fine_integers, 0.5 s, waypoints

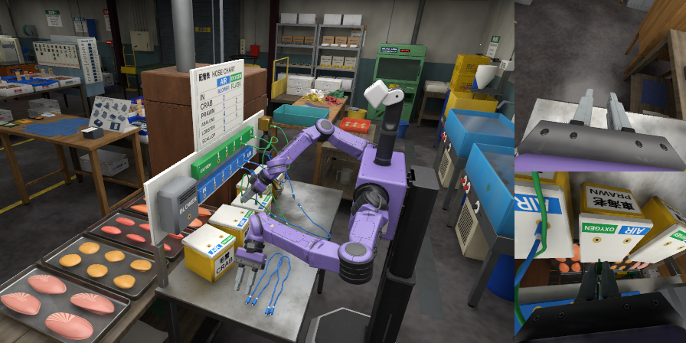R 587 141 222, 61 22 -76, -34 94 0, 12. L 404 568 156, 0 64 -77, 100 0 0, 28. Base. Camera 104 1255 929, 32 -84 -43, -93 -37 3
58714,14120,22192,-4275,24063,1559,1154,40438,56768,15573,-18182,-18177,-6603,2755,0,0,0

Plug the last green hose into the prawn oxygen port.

58619,14154,18191,-4230,23875,1623,38,40456,56750,15581,-18180,-18176,-6608,2755,14,-1,3
